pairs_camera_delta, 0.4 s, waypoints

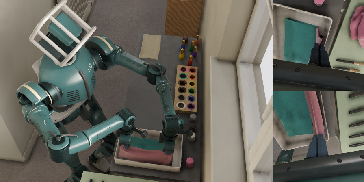R -44 255 1475, -1 70 72, -16 71 -69, 2. L 144 278 1457, 0 70 72, -16 71 -69, 2. Base. Camera 1399, 0 -67 -75

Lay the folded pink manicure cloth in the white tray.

R: position x=+11 y=-6 z=+87 rotation rx=-14.4 ry=-1.5 rz=+1.8 grip=-2 | L: position x=+11 y=-5 z=+88 rotation rx=-14.3 ry=-1.7 rz=+1.7 grip=-2 | base forward=+0 left=+0 turn_left=+0.0
